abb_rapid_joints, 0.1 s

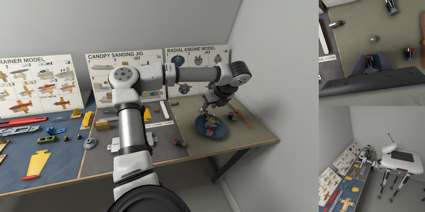R joints -9 108 84 108 89 93 -101, 625 -342 92, 31 0 -95, 4 -100 2, 40. Torso joints 502. Base. Head -11 43. Camera 251 -16 497, 72 -15 -68, -20 -98 0
MoveAbsJ [-9.1,107.8,84.3,107.7,88.9,92.6,-101.4], vmax, fine, tool0;
g_MoveTo 39.8;
Set_torso [501.8];
Set_base [0.0,0.0,0.0];
Set_head [-11.4,42.9];

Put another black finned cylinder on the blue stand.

MoveAbsJ [-4.2,107.5,86.0,95.6,89.6,92.3,-98.8], vmax, fine, tool0;
